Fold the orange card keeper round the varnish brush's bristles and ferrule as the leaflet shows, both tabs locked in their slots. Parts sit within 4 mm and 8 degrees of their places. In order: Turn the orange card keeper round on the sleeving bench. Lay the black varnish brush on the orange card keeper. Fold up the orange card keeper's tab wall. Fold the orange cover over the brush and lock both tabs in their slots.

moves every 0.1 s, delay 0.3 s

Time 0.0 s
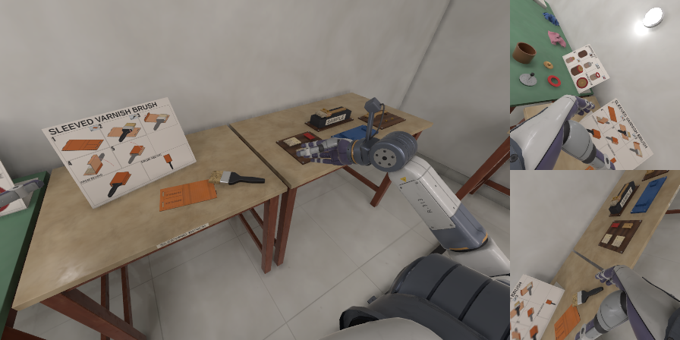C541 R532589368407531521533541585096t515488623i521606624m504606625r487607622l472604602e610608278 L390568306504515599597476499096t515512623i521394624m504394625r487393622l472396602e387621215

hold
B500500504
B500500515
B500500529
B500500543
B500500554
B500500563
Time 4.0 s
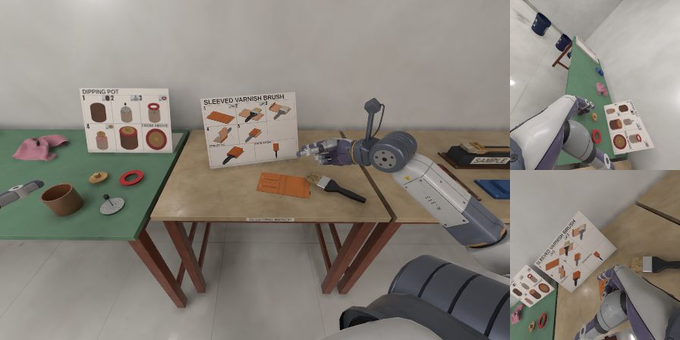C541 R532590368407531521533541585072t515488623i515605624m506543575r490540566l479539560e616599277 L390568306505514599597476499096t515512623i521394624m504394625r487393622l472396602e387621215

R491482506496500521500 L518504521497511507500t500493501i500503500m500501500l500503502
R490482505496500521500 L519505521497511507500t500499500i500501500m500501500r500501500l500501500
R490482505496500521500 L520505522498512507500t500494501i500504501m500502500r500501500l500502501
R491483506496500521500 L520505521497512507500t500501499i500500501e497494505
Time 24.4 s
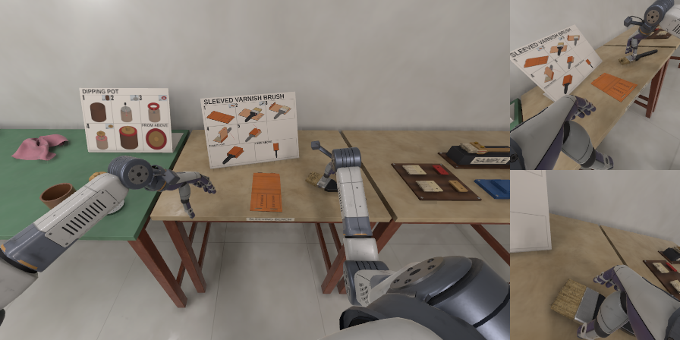C541 R568643396484597516561497579086t515497624i521595627m504601625r487600621l473596606e563634295 L456623349531594489457503410088t515504624i521401626m504402625r488401622l472401605e391589261

R500504500t500506500m500495500r500494500l499497500
Rt500505500m500495500r500494500l499500499
Rt500499500m500495500r500494500l499503498
Rm500495500r500494500l499503498
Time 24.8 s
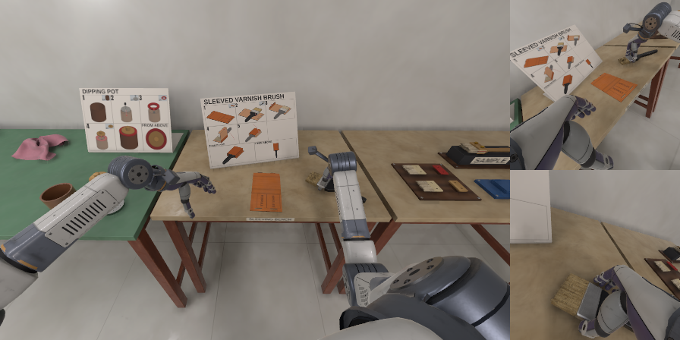C541 R568647396485598515561497579077t515504624i521598626m504594625r487592621l473584611e563635293 L456623349531594489457503410088t515504624i521401626m504402625r488401622l472401605e391589261

Rm500495500r500500501l499503498
Rm500495500r500501500l499508498
Rt500501500m500499500r500505500l499510497
Rt500508501i500498501m500499500
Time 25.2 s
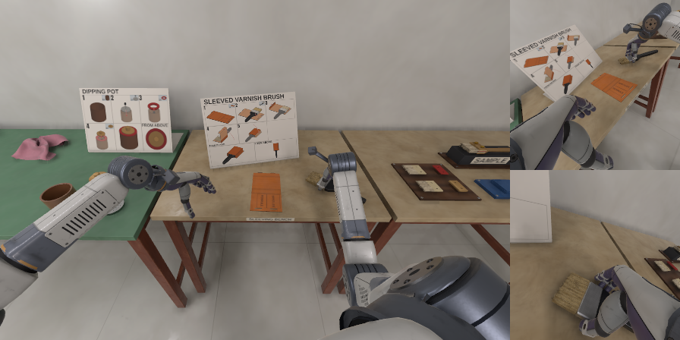C541 R568647396485598515561497579076t515504624i521602625m504588625r487586621l473583611e563635293 L456623349531594489457503410088t515504624i521401626m504402625r488401622l472401605e391589261

Rt501515500i500495502m500498500
Rt501519499i500492502m500495499r500499500
Rt500515499m500493499
Ri500497501m500489499r500497500l500501500
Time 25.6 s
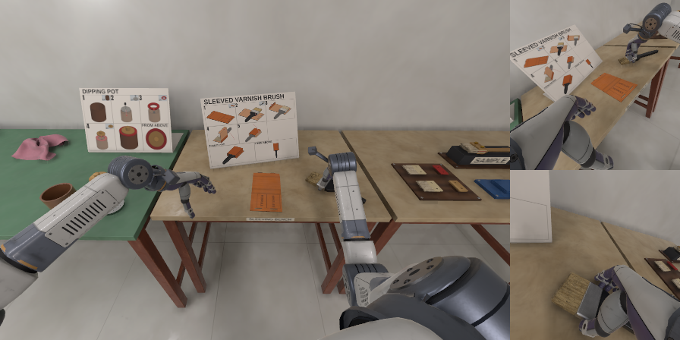C541 R568647396485598515561497579073t515506625i521601626m504588625r487590622l473590609e563635293 L456623349531594489457503410088t515504624i521401626m504402625r488401622l472401605e391589261

Rt499513499i500498500m501487499l500499500
Rr500497500
R500493500t499514498i500498500m501486498
R498481499
R495475498500496500500
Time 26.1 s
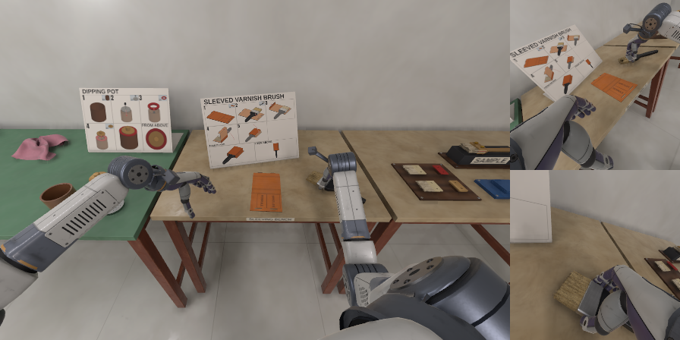C541 R568647396485598515561497579066t516510625i521594628m504590625r487589621l473590609e563635293 L456623349531594489457503410088t515504624i521401626m504402625r488401622l472401605e391589261

R490480497500491500500
R487488496500486500500
R486494496500482500500
R486497495500480500500
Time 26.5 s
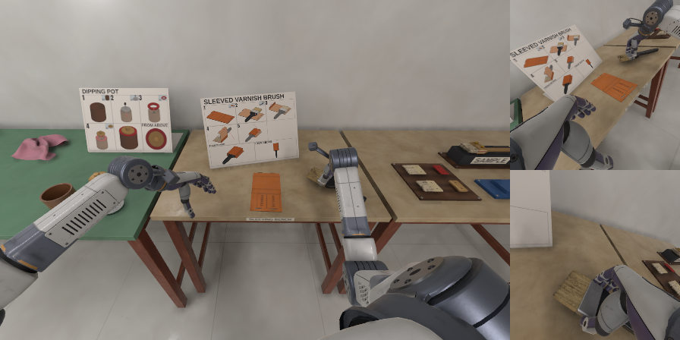C541 R567641395485598514560497580066t516510624i521592628m504589625r487588621l473589609e563634295 L456623349531594489457503410088t515504624i521401626m504402625r488401622l472401605e391589261

R485498495500479500500t498515499m501488499r501499500l500501500
R483498494500479501500
R483498495500479501500
R483498495500479500500
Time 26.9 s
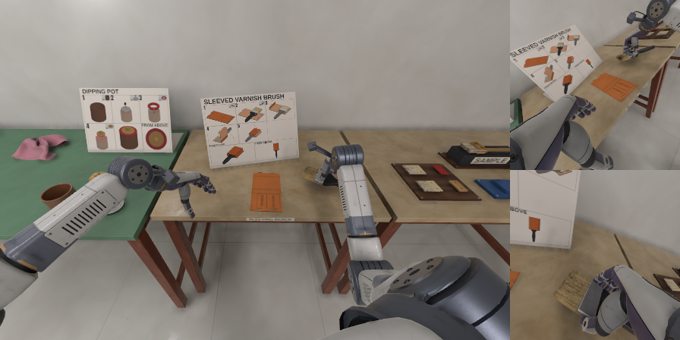C541 R562638393482598510540497592066t516510624i521592628m504589625r487588621l473589609e566633294 L456623349531594489457503410088t515504624i521401626m504402625r488401622l472401605e391589261

R483499494500479500500
R483499494500479500500
R484499495500479501500
R484499495500479501500
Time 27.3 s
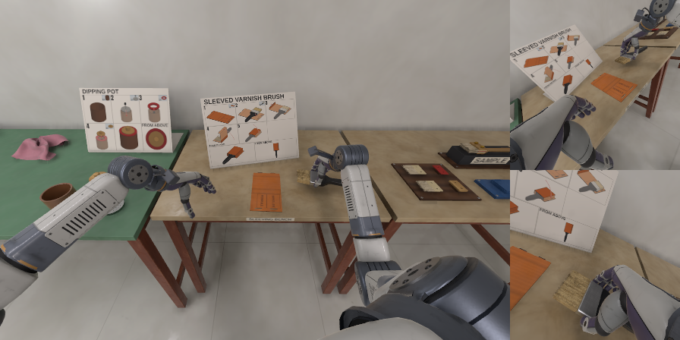C541 R555638391480598505512497599066t515510624i521592628m504589625r488589622l472590609e570632294 L456623349531594489457503410088t515504624i521401626m504402625r488401622l472401605e391589261

R484499495500479500500
R483499495500480500500
R484499495500480500500
R485499495500479500500
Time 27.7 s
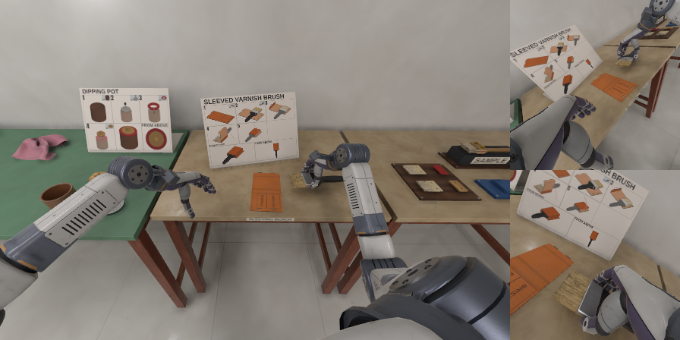C541 R548637389479598499482497598066t515510624i521592628m504589625r488589622l472590609e573630295 L456623349531594489457503410088t515504624i521401626m504402625r488401622l472401605e391589261

R485498496500479500500
R485498496500479501500
R485499496500480501500
R485499495500480500500
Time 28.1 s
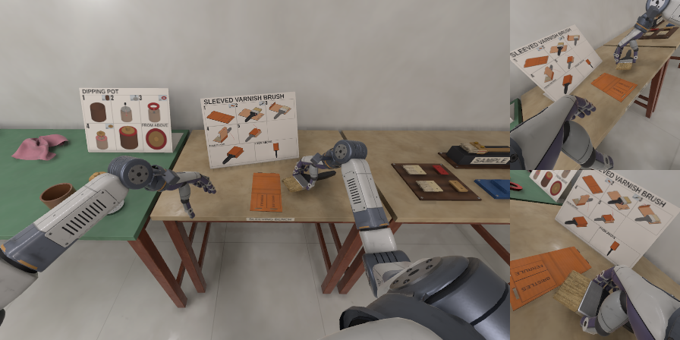C541 R541637386481598493455498589066t515510624i521592628m504589625r488589622l472590609e575628298 L456623349531594489457503410088t515504624i521401626m504402625r488401622l472401605e391589261

R485499495500480500500
R486499496500480500500e493492514
R486499496500479500500
R486499496500479500500
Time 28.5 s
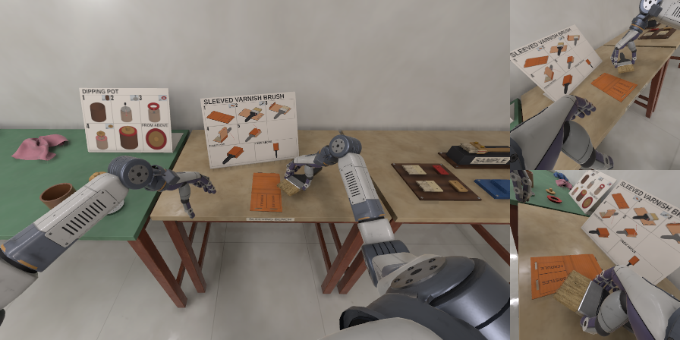C541 R535637384483598488431497572066t515510624i521592628m504589625r488589622l472590609e575625302 L456623349531595489457503410088t515504624i521401626m504402625r488401622l472401605e391589261

R486499496500479500500
R486499496500480500500
R487498496500480500500
R487498496500479500500
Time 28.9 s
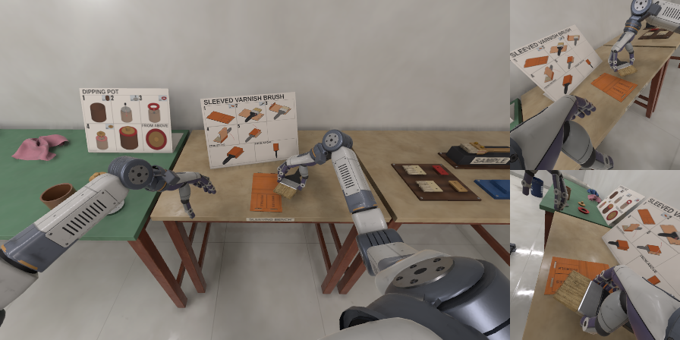C541 R530637383488598483413498549066t515510624i521592628m504589625r488589622l472590609e573622308 L456624349531595489457503410088t515504624i521401626m504402625r488401622l472401605e391589261

R487499496500479500500e495487516
R487499496500480500500e498485516
R488499496500480500500e500483516
R488498496499480501500e499480516
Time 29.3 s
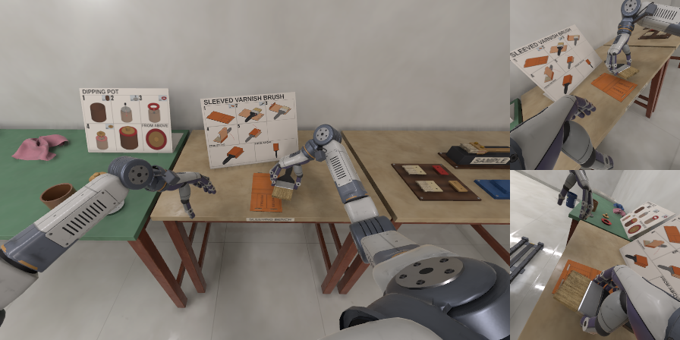C541 R525637381493598481403498523066t515510624i521592628m504589625r488589622l472590609e570617314 L456624349531595489457503410088t515504624i521401626m504402625r488401622l472401605e391589261

R488499496499479501500e499479516
R488499496500480500500e497479516
R489499496500480500500e492482515
R489499496500479500500e489482515
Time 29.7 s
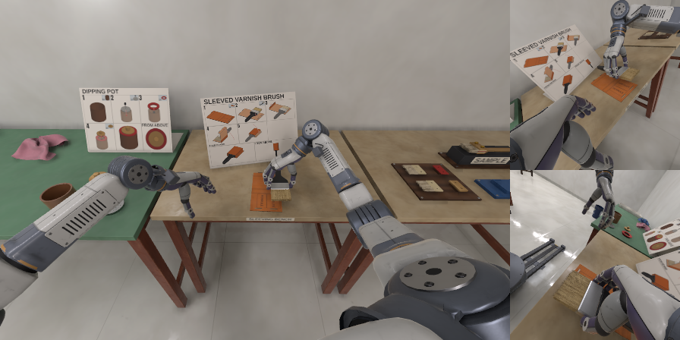C541 R520636379499598479400498494066t515510624i521592628m504589625r488589622l472590609e569610321 L456623349531595489457503410088t515504624i521401626m504402625r488401622l472401605e391589261

R489499496500479500500e489481515
R489499497500480500500t498515499i501500500r499498500e489481514
R489499497500480501500e487481513
R490499496500479501500e486481512
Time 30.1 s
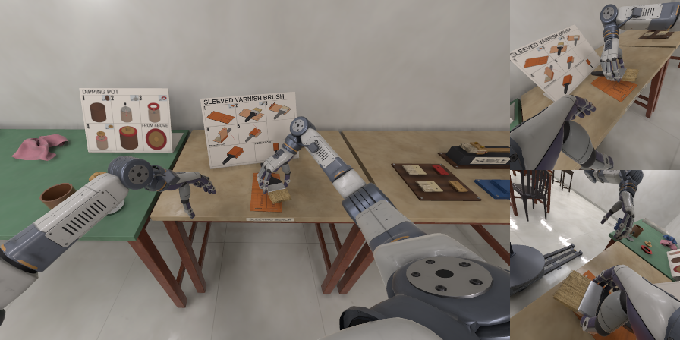C541 R515636378505598479406498465066t515510624i521592628m504589625r488589622l472590609e566603327 L456624349531595489457503410088t515504624i521401626m504402625r488401622l472401605e391589261

R490499496500479500500i499499500e485481512
R490499496500479500500e484482511
R490499497500480500500e483482510
R491499497500480500500e482482509
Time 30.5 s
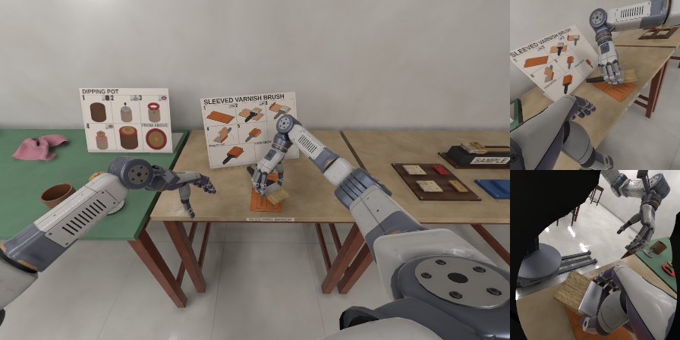C541 R511636376510598482420497440066t515510624i522593627m504589625r487589622l472590609e561595332 L456624349531594489457503410088t515504624i521401626m504402625r488401622l472401605e391589261

R491499497500479500500e481483508
R492499496500479500500e481484508
R491499497500480500500e482484506
R492499497500480500500e482484505
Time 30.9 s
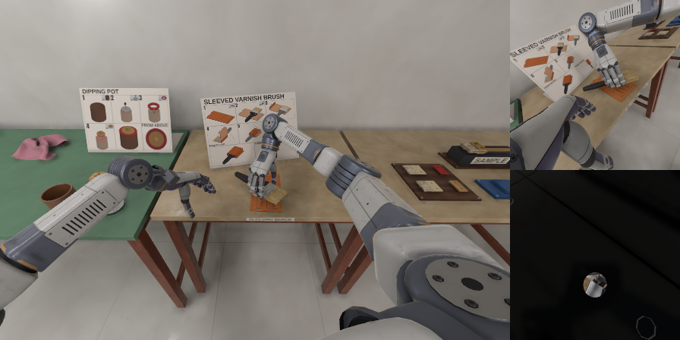C541 R508636375515598485440497420066t515510624i521592627m504589625r487589622l472590609e554588337 L456623349531594489457503410088t515504624i521401626m504402625r488401622l472401605e391589261

R493500497500480500500e483486504
R494501497500480500500e483487504
R494502497500480500500e484489503
R495506498500484500500e486495501
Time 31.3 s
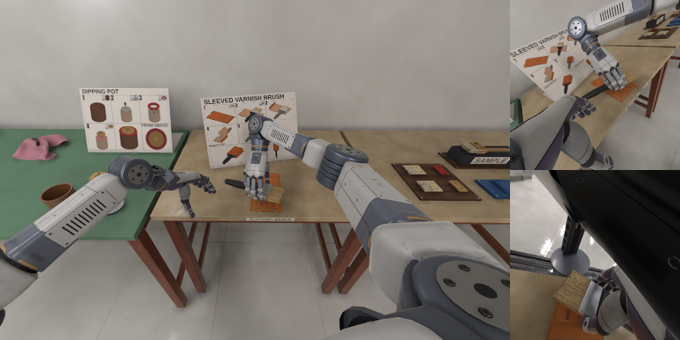C541 R505636374519598490466497406066t515510624i521592627m504589625r487589622l472590609e547582339 L456624349531594489457503410088t515504624i521401626m504402625r488401622l472401605e391589261

R496514498e489502500
R498516499500498500500
R499511500
R499505500
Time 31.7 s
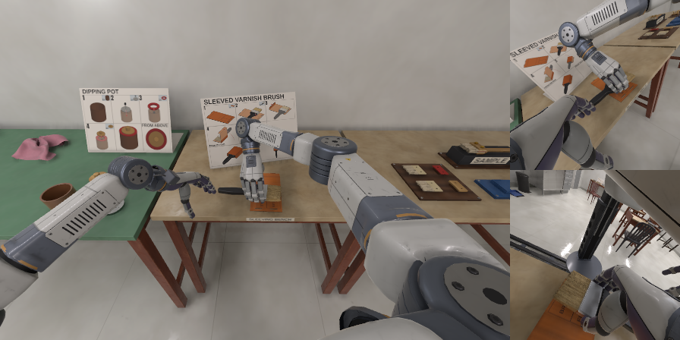C541 R502637373521598496492497400066t515510624i521592627m504589625r487589622l472590609e541577340 L456624349531594489457503410088t515504624i521401626m504402625r488401622l472401605e392589261

hold
hold
hold
hold
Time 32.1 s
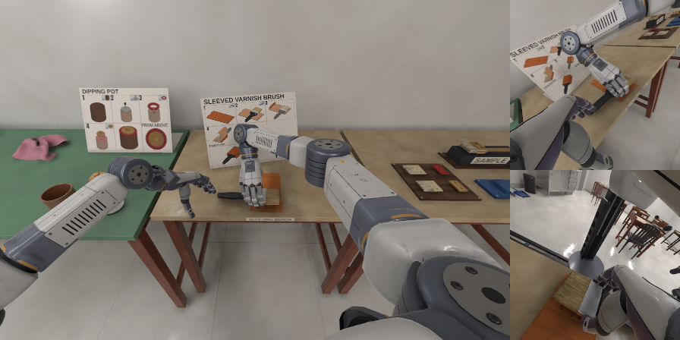C541 R502642373521598496494497400066t515510624i521592627m504589625r487589622l472590609e539579340 L456623349531594489457503410088t515504624i521401626m504402625r488401622l472401605e391589261

hold
R502502501500498500500
R503505502500497500500
R502508501500497500500
R501508501
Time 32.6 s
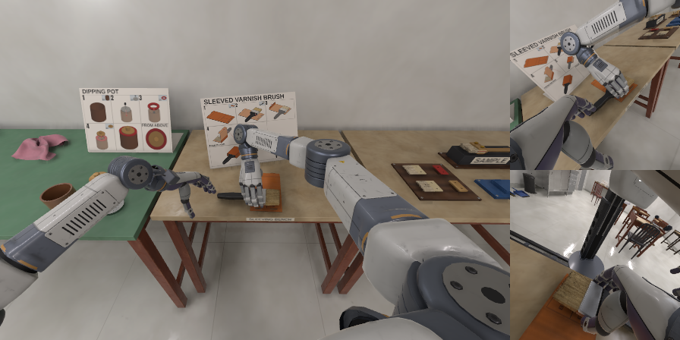C541 R502642373521598496494497400066t515510624i521592627m504589625r487589622l472590609e539579340 L456623349531594489457503410088t515504624i521401626m504402625r488401622l472401605e391589261

R500508500
R500506500
R500504500
hold
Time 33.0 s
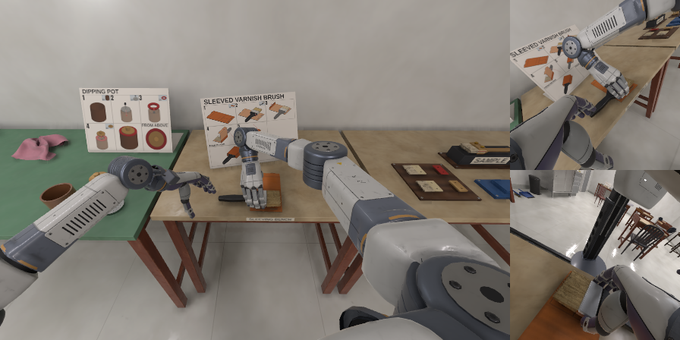C541 R503645373521598497497497400066t515510624i521592627m504589625r487589622l472590609e537580339 L456623349531594489457503410088t515504624i521401626m504402625r488401622l472401605e391589261

Ri501500501m499487499
hold
hold
hold
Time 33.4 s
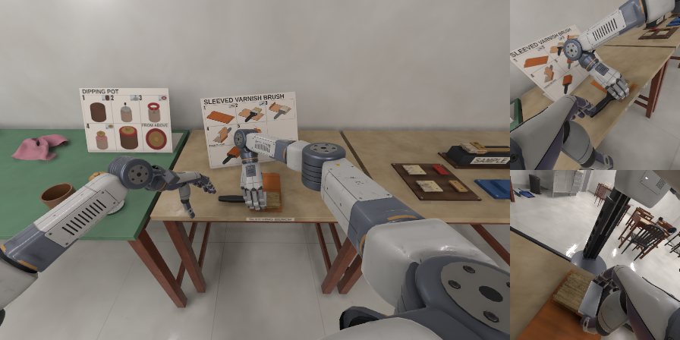C541 R502646373521598497497497400066t515510624i521592627m504589625r487589622l472590609e537581339 L456623349531594489457503410088t515504624i521401626m504402625r488401622l472401605e391589261

Ri499499500
hold
hold
R500500500500499500500
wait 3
